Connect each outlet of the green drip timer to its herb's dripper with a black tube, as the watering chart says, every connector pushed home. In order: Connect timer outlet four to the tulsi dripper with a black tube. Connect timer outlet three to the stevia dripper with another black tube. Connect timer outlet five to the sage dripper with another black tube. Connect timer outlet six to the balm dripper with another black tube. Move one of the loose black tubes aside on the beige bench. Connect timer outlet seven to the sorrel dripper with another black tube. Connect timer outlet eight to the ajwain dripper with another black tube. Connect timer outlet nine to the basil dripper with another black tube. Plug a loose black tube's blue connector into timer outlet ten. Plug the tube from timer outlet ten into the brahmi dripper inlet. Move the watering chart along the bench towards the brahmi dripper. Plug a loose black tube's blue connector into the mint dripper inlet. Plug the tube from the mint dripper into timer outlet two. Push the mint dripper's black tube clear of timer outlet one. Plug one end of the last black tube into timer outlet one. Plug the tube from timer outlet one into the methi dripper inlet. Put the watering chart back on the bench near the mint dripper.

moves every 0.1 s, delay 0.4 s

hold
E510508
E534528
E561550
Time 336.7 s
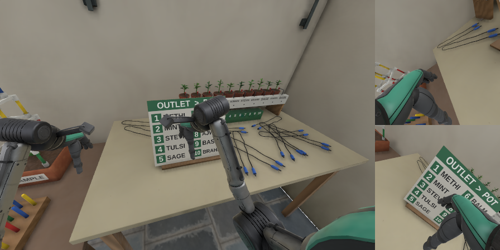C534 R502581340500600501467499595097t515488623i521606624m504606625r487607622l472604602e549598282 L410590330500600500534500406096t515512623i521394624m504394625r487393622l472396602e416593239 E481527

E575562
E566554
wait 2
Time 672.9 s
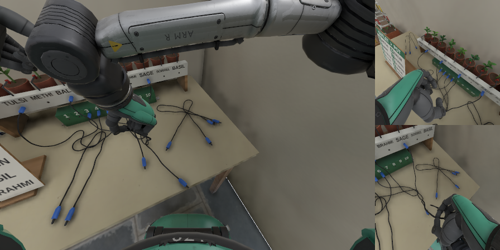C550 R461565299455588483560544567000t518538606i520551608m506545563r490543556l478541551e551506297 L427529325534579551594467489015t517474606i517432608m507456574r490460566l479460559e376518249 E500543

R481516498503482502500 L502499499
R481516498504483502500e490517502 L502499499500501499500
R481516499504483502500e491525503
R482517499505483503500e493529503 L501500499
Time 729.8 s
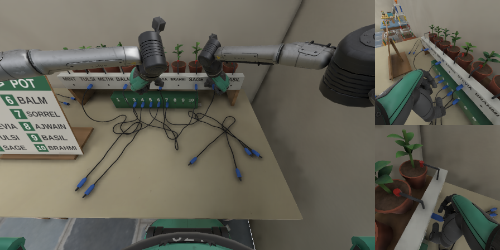C550 R530590382477589539597526499016t517525606i517569607m507544568r490541560l478540555e570522300 L466567357521583551597490477014t517473606i517432607m507456574r490460566l479461560e406523289 E500543

R503484493
R503482492 L499500499500499500500
R501479491499502501500 L496500496499498498500
R498474490499505502500 L492501493497497497500
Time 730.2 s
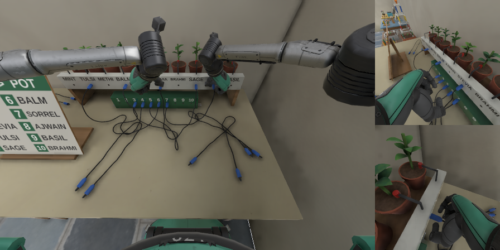C550 R531588381477589540597526499016t518526606i517568608m507544574r490540565l479539558e571520299 L466568357521583551597490477014t517473606i517432607m507456574r490460566l479461560e406523289 E500543

R495471487499508502500 L487501491496494494500
R492468484499512503500 L484501488495490492500
R489472483499516504500 L483501487494487490500
R488479484499517504500 L485500488494486490500
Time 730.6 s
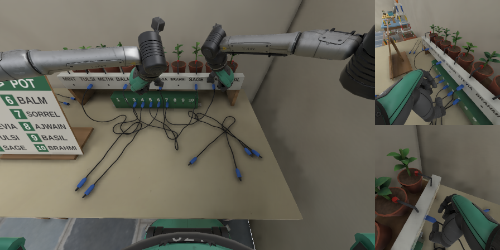C550 R532581378476589540596527498015t518526606i517568608m507544574r490540566l478539559e574516297 L465568357521584551597489478014t517473606i517432607m507456574r490460566l479461560e405523289 E500543

R488487487500517504500 L488500490495485490500
R489492489500518504500 L489500491496485491500
R489496490501518504500 L490500491497485491500
R488498490501518504500 L491499491497484491500
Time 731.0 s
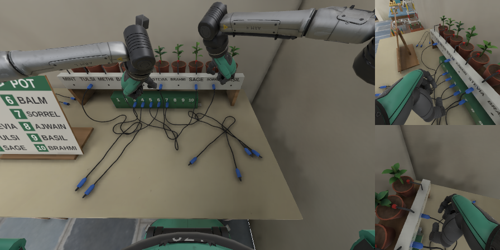C550 R529567371480588544592532478015t518526606i517568608m507544574r490540566l478539559e573510297 L459568352524584548597475494014t517473606i517432607m507456574r490460566l479461560e399525285 E500543

R488500490502517504500 L491500491498484491500
R488501492502518504500 L491499492499485491500
R488503492503518503500 L492499492499485492500
R488504492503518503500 L491499493500484492500
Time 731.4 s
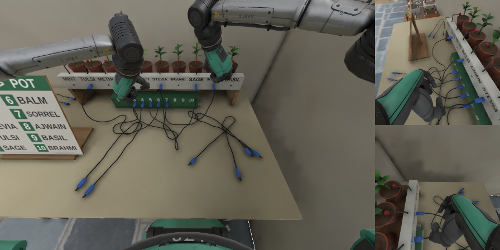C550 R525564367486586549584536459015t518526606i517568608m507544574r490540566l478539559e570510297 L455568348525583549592464514014t517473606i517432607m507456574r490460566l479461560e397526283 E500543

R488505493503517503500 L491500492500484492500
R488505493503518502500 L491499492501484492500
R487505493503518502500 L492498492501484493500
R488505493504518502500 L491499492501484494500
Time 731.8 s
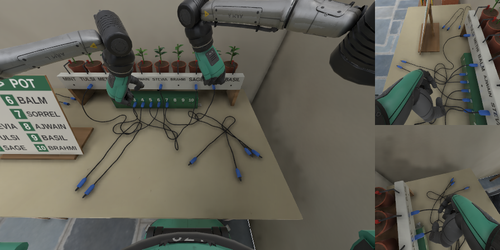C550 R520565364496584554568542440015t518526606i517568608m507544574r490540566l478539559e565511298 L451568345525581553581453535014t517473606i517432607m507456574r490460566l479461560e394527280 E500543

R488504493504517501500 L490499491502484495500
R488502493504516500500 L488499490502484496500
R489499494503514500500 L489499491501487498500
R492497495502510500500 L491499494500490499500
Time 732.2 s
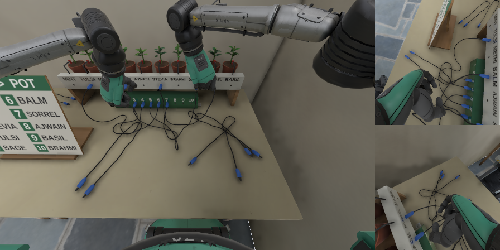C550 R515567361508581558549548427015t518526606i517568608m507544574r490540566l478539559e560513299 L447568342520578559565444552014t517473606i517432607m507456574r490460566l479461560e391528277 E500543

R496497498501505500500 L495499496500494499500
hold
hold
hold
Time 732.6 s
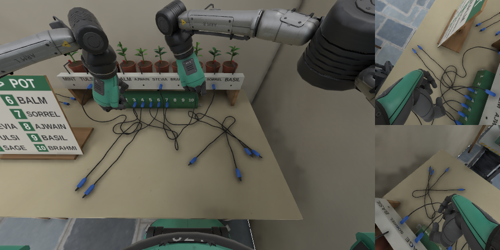C550 R511567358521577560531553421015t518526606i517568608m507544574r490540566l478539559e555514300 L442567338511575565549439563014t517473606i517432607m507456574r490460566l479461560e387529273 E500543

B499500496
B495501484
B491501467
B487502452
B484502441
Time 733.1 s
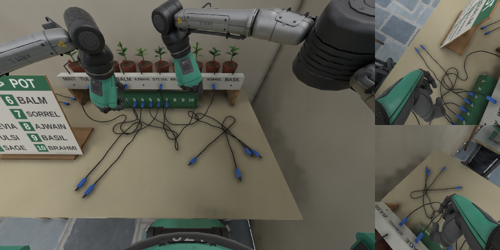C550 R510567358524577559528553420015t518526606i517568608m507544574r490540566l478539559e553514300 L441567337508575565545439565014t517473606i517432607m507456574r490460566l479461560e387529272 E500543

B481503433
B480503429
B481503429
B482503434
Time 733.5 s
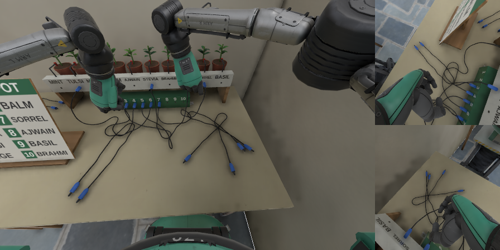C550 R510567358524577559528553420015t518526606i517568608m507544574r490540566l478539559e554514299 L441567337508575565545439565014t517473606i517432607m507456574r490460566l479461560e387529272 E500543

B485503443
B488502456
B492501472
hold
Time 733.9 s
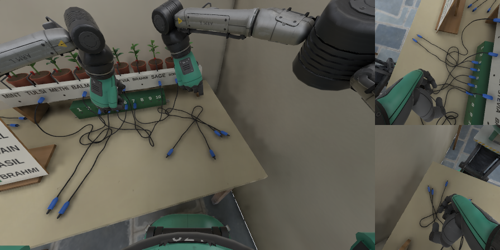C550 R510567358524577559528553420015t518526606i517568608m507544574r490540566l478539559e553514300 L441567337508575565545439565014t517473606i517432607m507456574r490460566l479461560e387529273 E500543

hold
hold
R500500500
hold
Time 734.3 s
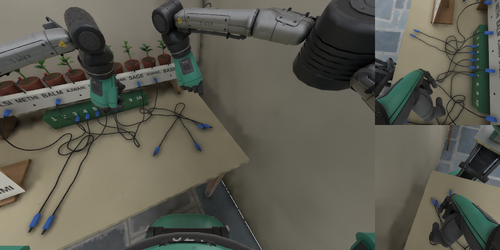C550 R510567358524577560528553420015t518526606i517568608m507544574r490540566l478539559e553514300 L441567337508575565545439565014t517473606i517432607m507456574r490460566l479461560e387529273 E500543

hold
hold
hold
R501506496500501501500 L500503496500499499500
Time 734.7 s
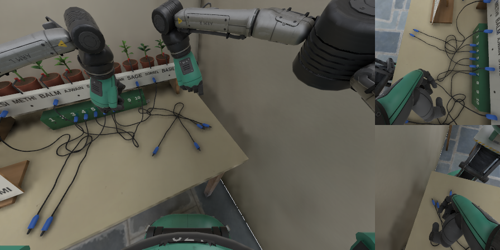C550 R510567358524577559528553420015t518526606i517568608m507544574r490540566l478539559e554514299 L441567337508575565545439565014t517473606i517432607m507456574r490460566l479461560e387529272 E500543

R502512490499504502500 L500506491499497498500
R502520483498509503500 L501511484498494498500
R502524478496513503500 L501515480497490497500
R501523478495516502500 L500516480497487497500
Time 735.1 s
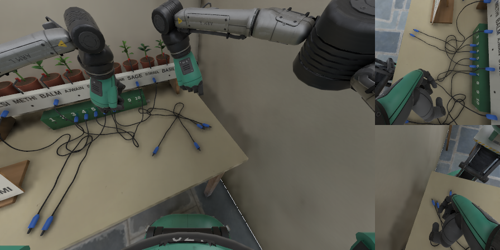C550 R510567357524577559528553420015t518526606i517568608m507544574r490540566l478539559e554514300 L441567337508575565545439565014t517473606i517432607m507456574r490460566l479461560e387529272 E500543

R499517482494517502500 L500514482497486498500
R498513485494517501500 L500512484498486499500
R498511487494517501500 L500510486498485499500
R497510489494518501500 L501508487497485499500
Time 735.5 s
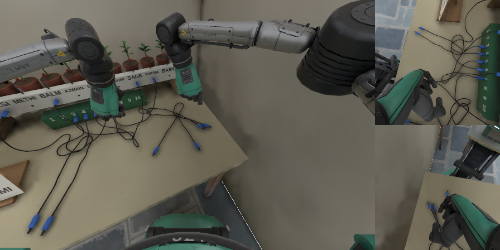C550 R511575351528579555517552416015t518526606i517568608m507544574r490540566l478539559e558517300 L441572331505577564537439570014t517473606i517432607m507456574r490460566l479461560e385531270 E500543

R497509490493518502500 L501508487497485500500
R497508491493517502500 L500507488497485500500
R497507492493517501500 L500507489497485500500
R496507492493517501500 L500506490497486500500
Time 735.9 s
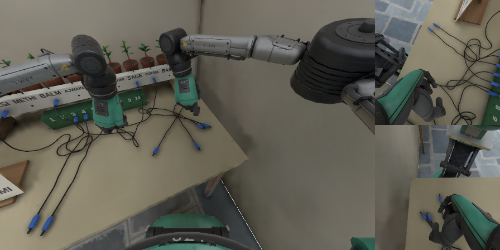C550 R511581344538583540494545411015t518526606i517568608m507544574r490540566l478539559e557522301 L441577324494578562520440578014t517473606i517432607m507456574r490460566l479461560e384533269 E500543

R496508493493517502500 L500506490498486500500
R497509494493516502500 L500505490498485500500
R497509494493516502500 L501505489497485500500
R497509494493517503500 L501505490497485500500
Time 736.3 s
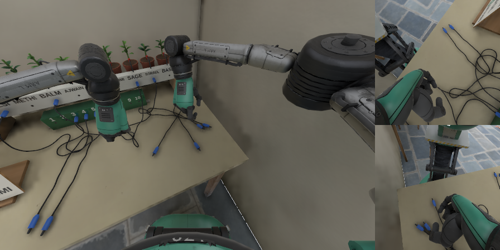C550 R510585339545587521470537412015t518526606i517568608m507544574r490540566l478539559e556526301 L440580319481581556502444583014t517473606i517432607m507456574r490460566l479461560e385534270 E500543

R497510495493517503500 L500505490497485500500
R496512495492516503500 L500504490496485501500
R496515495492516503500 L500503489496484501500
R497518496492516504500 L500503489496484501500e499498499
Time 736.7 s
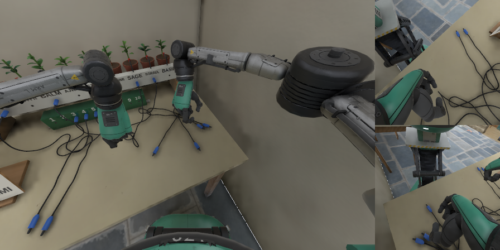C550 R508589335546589501449527418015t518526606i517568608m507544574r490540566l478539559e556530301 L440583315470583547484447583014t517473606i517432607m507456574r490460566l479461560e385536270 E500543

R497521496492516504500 L500503488496485501500
R497526496491515505500 L501502487495485501500
R497531496491513505500 L501501487495486501500
R498528498493509503500 L500500490496489501500
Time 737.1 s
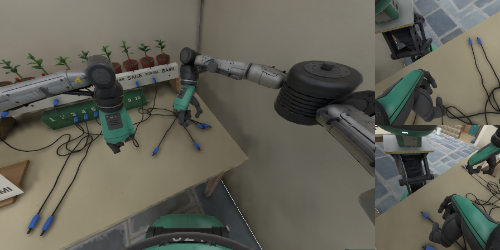C550 R506594332540590481430516431015t518526606i517568608m507544574r490540566l478539559e557536301 L440585310460585535466451580014t517473606i517432607m507456574r490460566l479461560e385537270 E500543

R499520499495505502500 L500500493497494501500
R499510499 L500500496498497501500
L500500498
R500500500500500500500
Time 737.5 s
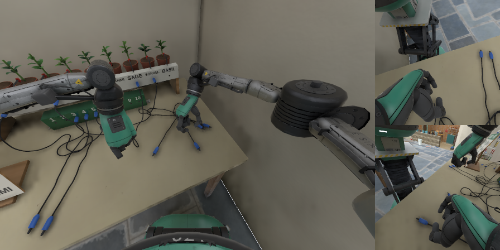C550 R505605330528588462416504447015t518526606i517568608m507544574r490540566l478539559e558545300 L440586304452586520449455574014t517473606i517432607m507456574r490460566l479461560e385537269 E500543

hold
hold
R504505494
R508510488
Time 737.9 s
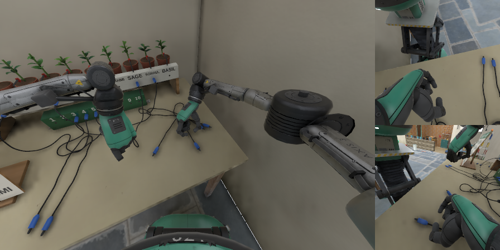C550 R504610329525587457413500450015t518526606i517568608m507544574r490540566l478539559e556548299 L440586302450586514445457572014t517473606i517432607m507456574r490460566l479461560e385537269 E500543

R510513485500499500500
R510512486
R510512486
R509513487
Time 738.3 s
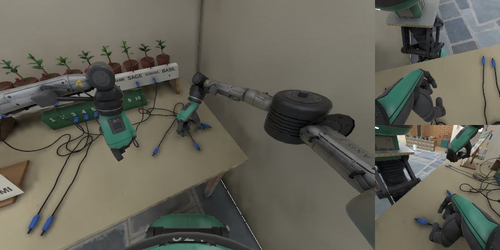C550 R505611328525587456413500450015t518526606i517568608m507544574r490540566l478539559e558549299 L440586302450586514446457572014t517473606i517432607m507456574r490460566l479461560e385537269 E500543

R506514492500499500500
R502513498
R499510500
R499507500
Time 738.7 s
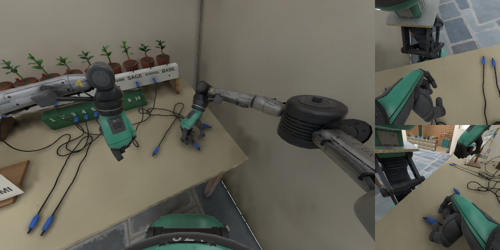C550 R509617322525587457414500449015t518526606i517568608m507544574r490540566l478539559e568552297 L440586302450586514446457572014t517473606i517432607m507456574r490460566l479461560e385537269 E500543

hold
hold
hold
Rt499501501
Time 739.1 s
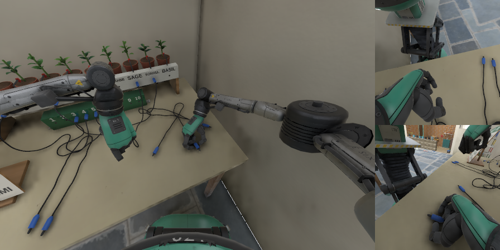C550 R510622320526587457414500449015t518526606i517568608m507544574r490540566l478539559e567553297 L440586302450586514446456572014t517473606i517432607m507456574r490460566l479461560e385537269 E500543

Rt499505500i500495500
hold
hold
Ri501495500
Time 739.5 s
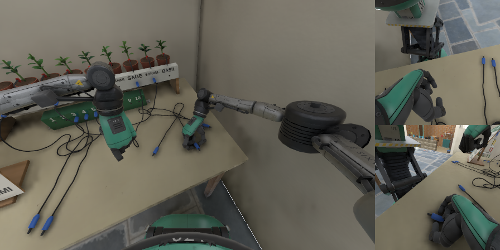C550 R510622321526587457414500449015t518526606i517568607m507544574r490540566l478539559e566554297 L440586302450586514446456572014t517473606i517432607m507456574r490460566l479461560e385537269 E500543

hold
Rt500502501i501495501
Rt499503501i500495501
Ri500495500
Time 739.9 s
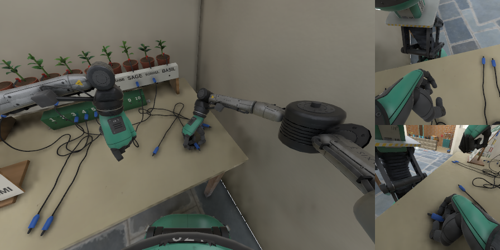C550 R510622321526587457414500449009t518530606i518563607m507544574r490540566l478539559e566554297 L440586302450586514446456572014t517473606i517432607m507456574r490460566l479461560e385537269 E500543

Rt499501499i500498498
Rt500507497i501493496m500500498r500500498l501500499
R501502500t501512494i502489493m500500497r500500497l501500497
Rt501513494i503487493
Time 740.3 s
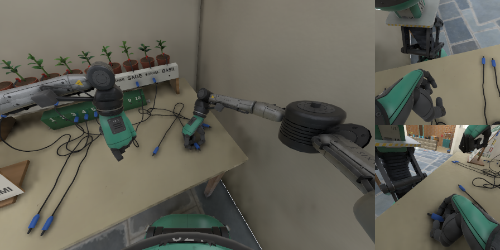C550 R510622321525587457414500449005t518532606i519558608m507544574r490540566l478539559e566554297 L440586302450586514446456572014t517473606i517432607m507456574r490460566l479461560e385537269 E500543

Rm500500497r500500497
Rm500500497r500500497l501500498
Rm500500497l501501498
Rm500500497r500500497l500500498
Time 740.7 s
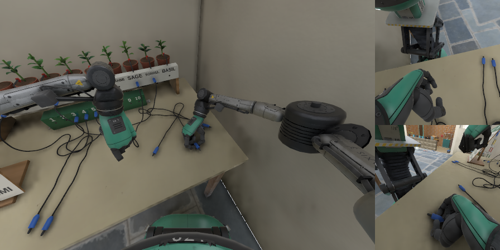C550 R510622320525587457414500449003t518533606i519557607m507544572r490540564l479539558e566554297 L440586302450586514446456572014t517473606i517432607m507456574r490460566l479461560e385537269 E500543

Rm500500497l500500498
Rm500500497r500501497l500500498
hold
Rm500500497l500501498
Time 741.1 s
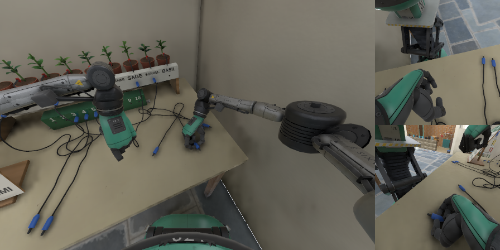C550 R510622320525587457414500449002t518534606i519557607m507544568r490540561l479540555e566554297 L440586302450586514446456572014t517473606i517432607m507456574r490460566l479461560e385537269 E500543

R500499499
R500497499m500501498r499501499
R501493500t500510495i502489494l500501499
R501488500t500506497i501492496
R500482501t500504498i501494497r500501499 L502501501
